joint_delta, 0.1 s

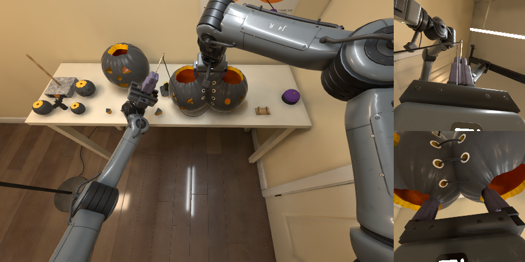R joints 111 18 -116 68 -70 4 156, 693 -181 178, 39 -10 -91, 26 97 0, 94. L joints 49 6 -47 46 35 86 16, 615 30 280, -12 -58 81, 12 80 59, 2. Torso joints 438. Base. Camera 222 -15 632, 45 -11 -89, -24 -97 0

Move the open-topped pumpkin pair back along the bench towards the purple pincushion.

R492497498491507497496500 L500500500500500500500498 B500500500
